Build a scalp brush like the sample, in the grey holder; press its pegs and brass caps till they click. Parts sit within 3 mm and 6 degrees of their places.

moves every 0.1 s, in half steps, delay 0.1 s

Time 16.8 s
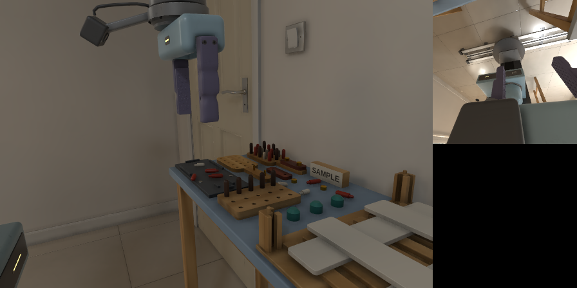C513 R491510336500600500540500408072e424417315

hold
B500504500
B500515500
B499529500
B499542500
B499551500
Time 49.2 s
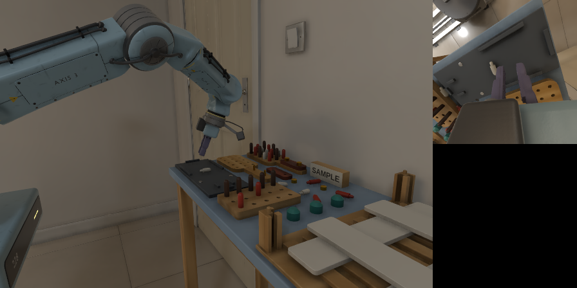C513 R488555451459591492481500598019e467480391

R508510479497490509500e511524493
R506514479497490509500e527544480
R508514479497490507500e535560464
R510518485500494506500e528556470
R505524491e517540483
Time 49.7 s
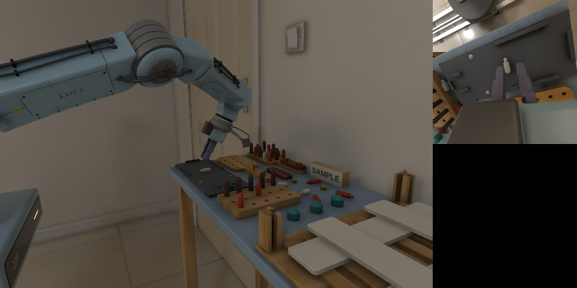C513 R490558445453587486471500596019e474492385

R501516498500498500500e508522495
R500506500
hold
hold
hold
R500508500499500502500
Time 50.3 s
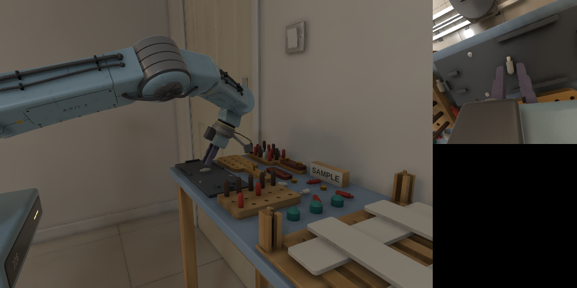C513 R491561445453587485470500595019e475494385

R500514500
R500518500
R500518500
R501516503
R500510504
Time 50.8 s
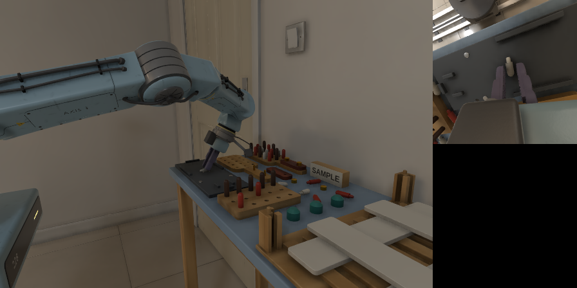C513 R491565445452586485470500595019e475497385

hold
hold
hold
hold
hold
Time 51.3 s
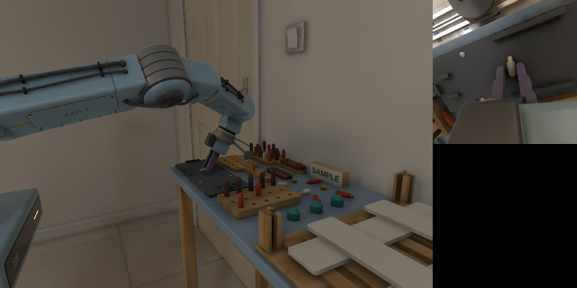C513 R491565445452586485470500595019e475498386

R500500500498500499482
hold
R500500500500500500500
hold
hold
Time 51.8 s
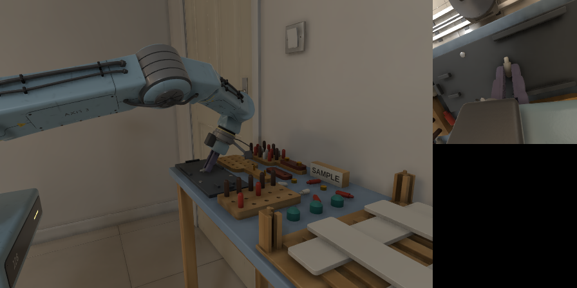C513 R491565445452586485470500595010e475498386

hold
R500494500
R500482500e500494494
R503468499500502500500e500488489
R507460498500508500500
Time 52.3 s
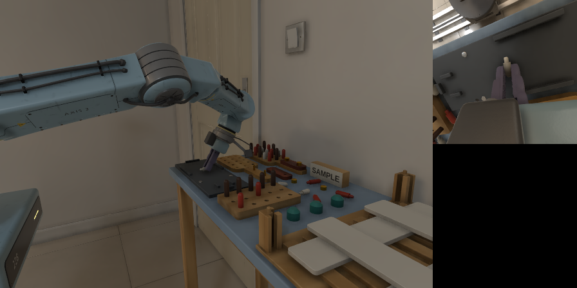C513 R491562445452586485471500596010e475496385

R516466497500518500500
R526482495500528500500
R533496493500534500500
R536500494500536500500
R536500494500538500500
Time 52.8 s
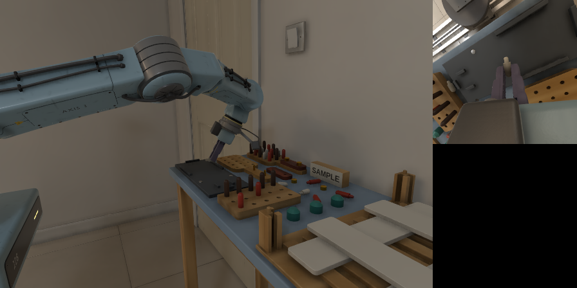C513 R498557444450586498497501600010e476496381

R537500492500538500500
R537500492500538500500
R537502492501536498500
R538502491501538498500e512514468
R537500492500538500500
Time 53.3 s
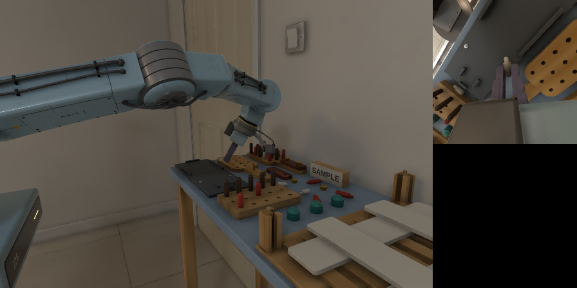C513 R508557442453587516532501595010e479499374

R537500492500536500500
R536500494500536500500
R540500491501538498500
R539500493501536498500
R537500492500536500500
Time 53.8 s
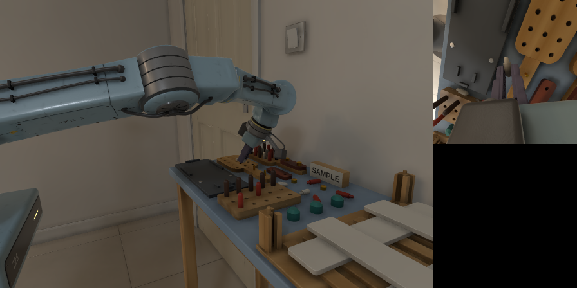C513 R518557440460587530560500580010e480500368

R539502493500538500500
R540500491500536500500
R538498491500536500500
R540500491501538498500
R540500491501538498500
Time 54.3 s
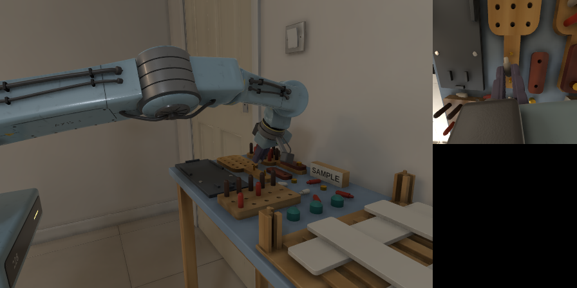C513 R529557438473587542585501553010e481501363

R540500491500536500500
R540500491500536500500
R540500491501536498500e502504484
R540500489501538498500
R540500489500538500500
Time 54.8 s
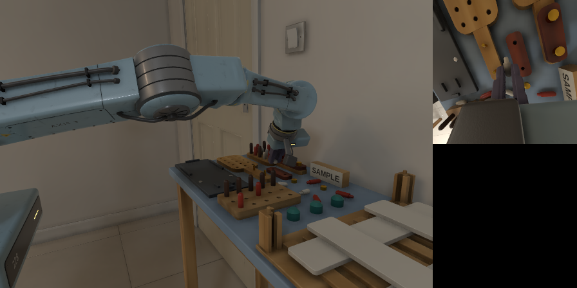C513 R540557435489586549598500521010e482501360

R540500489500538500500
R538500491500536500500
R538500489500536500500
R538510489498536499500
R538528489498536499500
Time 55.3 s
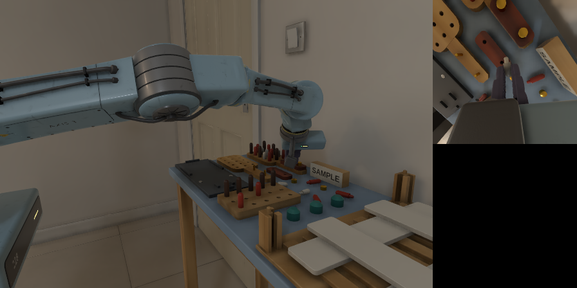C513 R551557432507586550599501485010e482501360

R533540491501530498500
R521542495501520498500
R510538497500512500500
R504526500
R502512501
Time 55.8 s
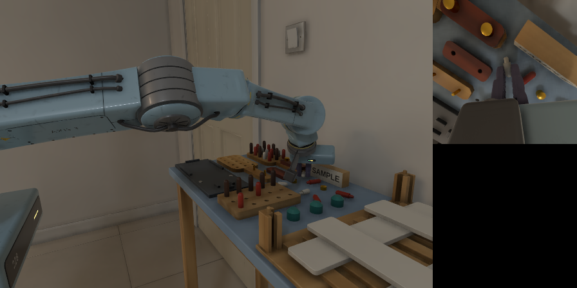C513 R557567431517587547594501465010e482506361

R500506500
hold
hold
R500504500500500500510
R500504500500500500505
hold
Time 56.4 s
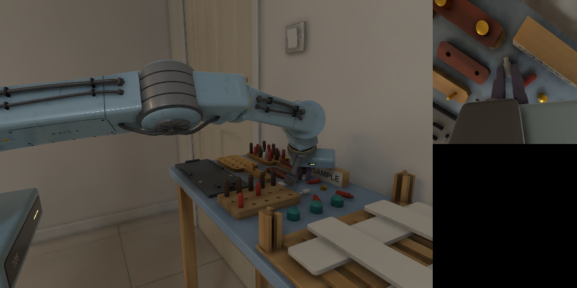C513 R557568430518586547594500465014e482507361

hold
R497496501
R497482501
R493464502497496501500
R485452507493490502500
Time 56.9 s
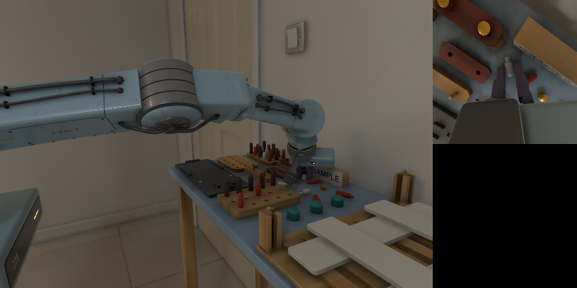C513 R556565431517587547594500465015e482504361

R471456515490484503500
R458474521485476505500
R452492520481472506500e494486528
R448498525480468503500
R449500524480468503500
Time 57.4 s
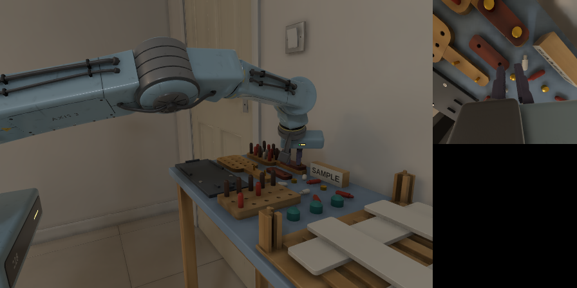C513 R545558436504593536599500488015e480497367

R449502524478468502500
R450502524478470501500
R449500524479470499500
R451500522480470497500
R450500524480468497500
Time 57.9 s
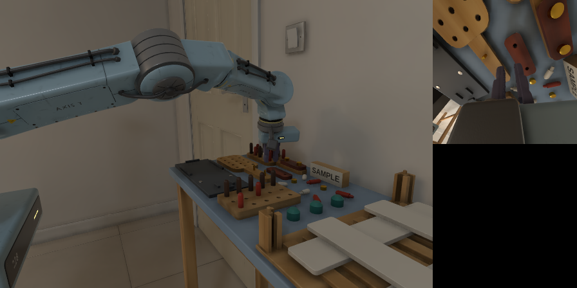C513 R532558442497598519599500515015e476491377

R451502522481470495500
R455500524481470493500
R463504518485476494500
R474516514490484498500
R488524504494492498500
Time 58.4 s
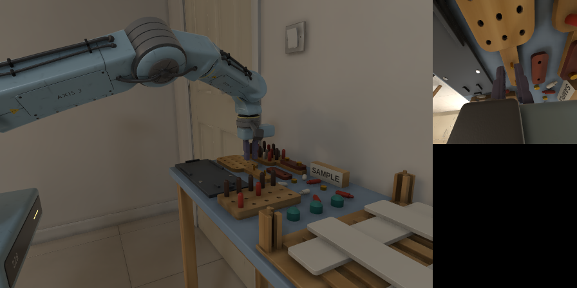C513 R520560447499600501591500541015e473487385

R495526502
R500518500e505514498
R501508498
R500502500
hold
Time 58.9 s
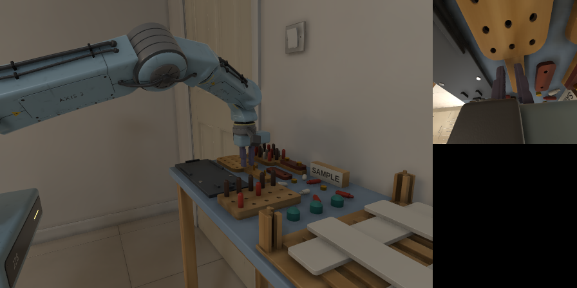C513 R519564448500600500591500542015e473489385

hold
hold
R500500500500500500526
hold
hold
hold
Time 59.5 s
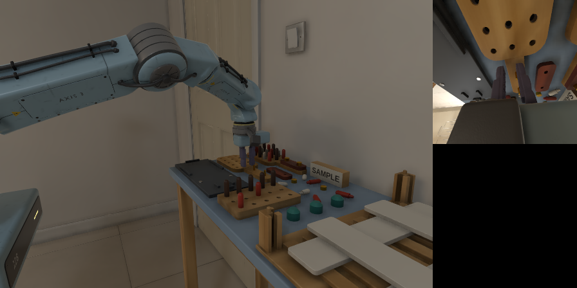C513 R519564448500600500591500542035e473489385

hold
hold
hold
R500508500
R502514501
R502518501499498502500
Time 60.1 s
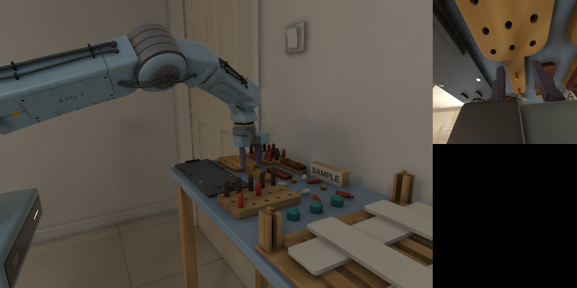C513 R520566448500600500591500542041e473490385

R500518500
R502516501
R502510501
R502506501
hold
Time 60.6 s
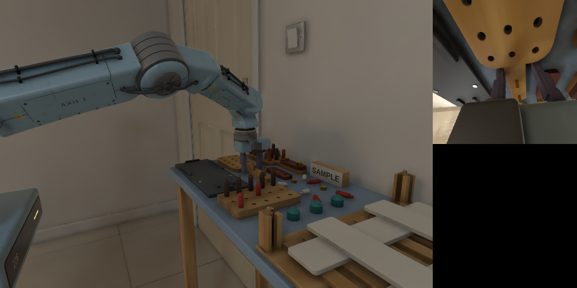C513 R520569448499600500590501543041e474493386

hold
hold
R500500500500500500460
hold
hold
hold
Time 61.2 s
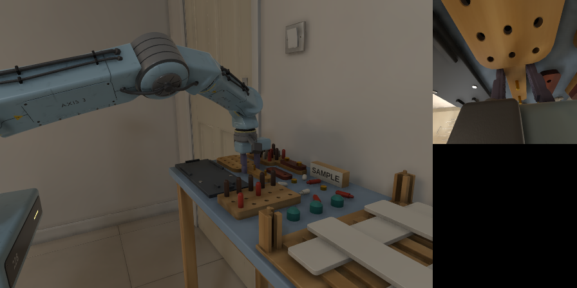C513 R520569448499600500590501543032e474493386

hold
hold
R500494500
R498482499
R489468496
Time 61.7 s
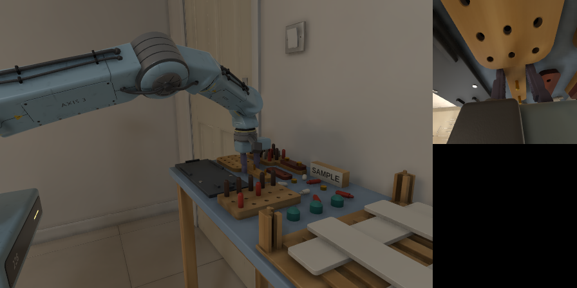C513 R520567448499600500590501543031e473492386

R473454488
R453454478
R429470467e494434442
R417490460500502500500e493442438
R415496460
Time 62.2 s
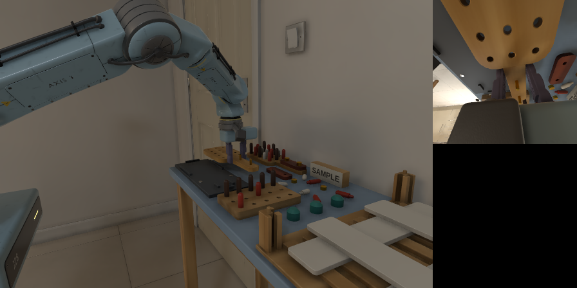C513 R503559440500600500591500542031e472476374

R421502466
R441510474
R468516484
R486516493
R496512499
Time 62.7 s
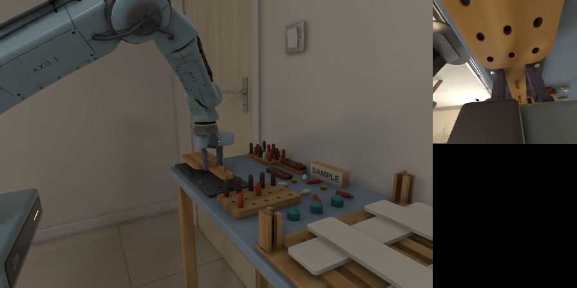C513 R491562435500600500591501542031e470469368

hold
hold
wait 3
R502506501502500501500
R502510501
R500512500502500501500
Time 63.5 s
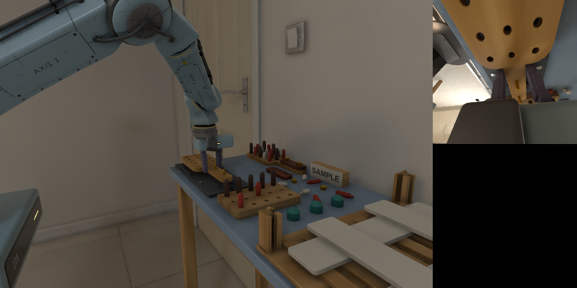C513 R492563435499600500591501542031e470470368

R499512502
R500512500
R500508500
R500504500
R500504500
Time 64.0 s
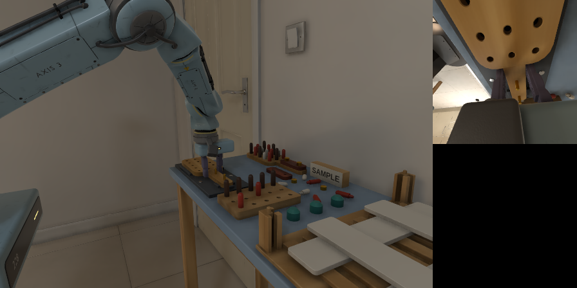C513 R492566435499600501591500542031e471472368

hold
hold
R500502500500500500510
hold
hold
hold
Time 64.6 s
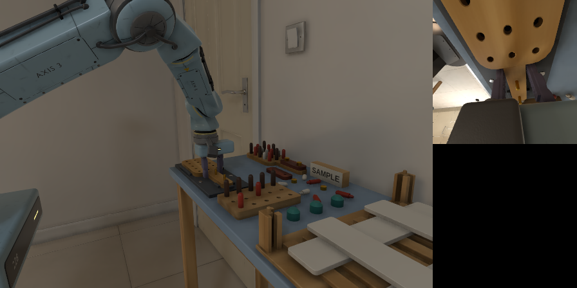C513 R492566435499600500591501542041e471472369

R500494500
R498480499e499492491
R508462501
R529446502501500498500
R555448506
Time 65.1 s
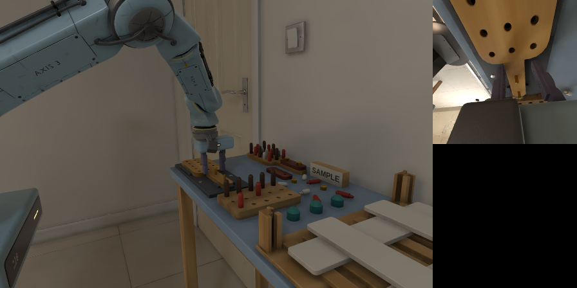C513 R493561435500600500591500542041e470469367

R583464507501500496500
R599486509501500496500
R603496511501500496500
R600502512501500496500e518560532
R599508509502500494500
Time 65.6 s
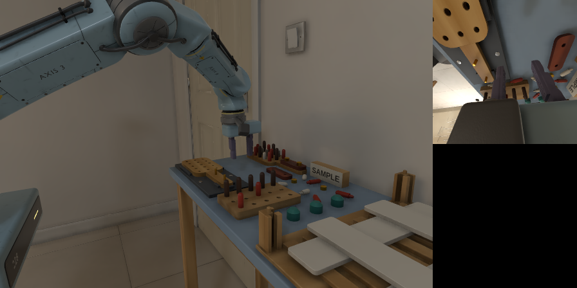C513 R520554438503600502591497542041e473478374

R593518507
R582534509501500496500
R563546509501500496500
R535540504
R513526500
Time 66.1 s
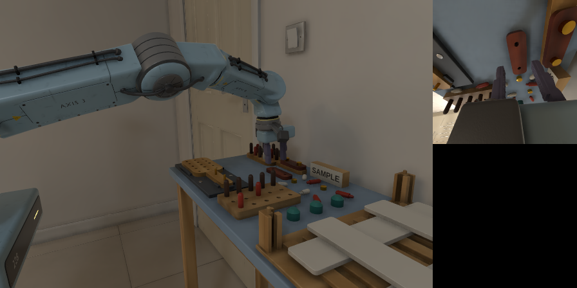C513 R539562440506600503591494542041e475498385

R502512501
hold
hold
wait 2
R500508500
R501514498498500499500
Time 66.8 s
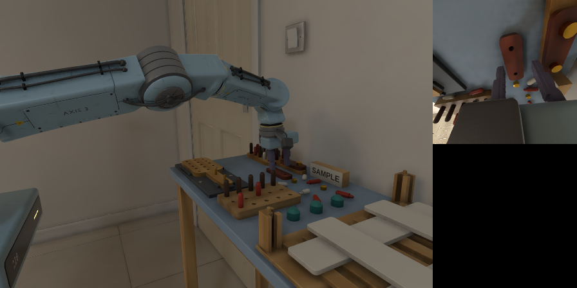C513 R539564440506600503591493542041e475499386

R501518498
R500518500
R502516501
R504510501
hold
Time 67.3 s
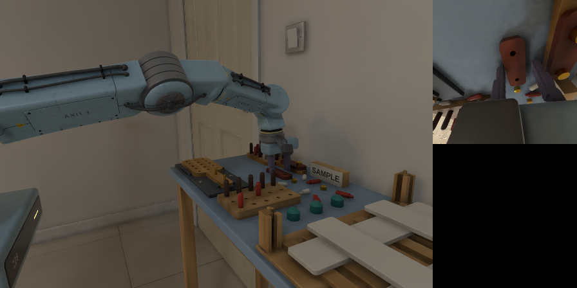C513 R540569440506600502591493542041e475502387

hold
hold
R500500500500500500460
hold
hold
hold
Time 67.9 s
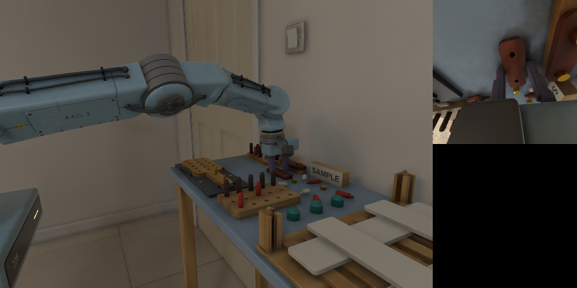C513 R540569440506600503590493542032e475502387

hold
hold
R500494500
R498480499
R487460495
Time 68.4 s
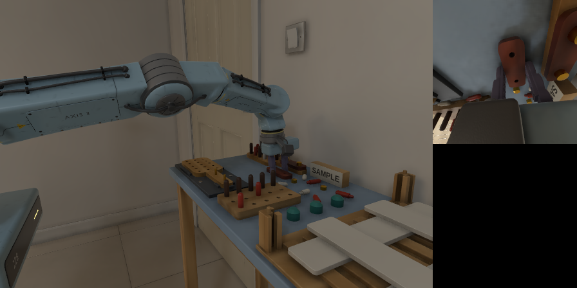C513 R540567440506600502590493542031e475501387

R466438487
R446438480e498412435
R433458475
R425476472
R415486470
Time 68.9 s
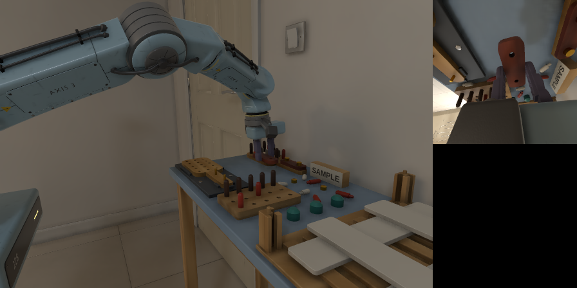C513 R522554433507600503590493542031e474479371

R406494465
R403500464e480442444
R406502467
R424508474
R447512482
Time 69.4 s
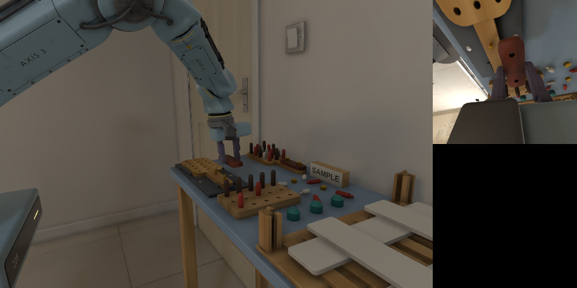C513 R499555425507600502590493542031e468464358

R474516490
R491516497
R500512500
hold
hold
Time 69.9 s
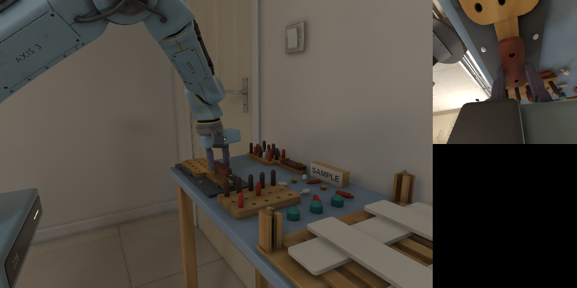C513 R497557424506600502591493542031e468464358

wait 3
R502504501
R502508501
R503510499
R501510498
R500510500
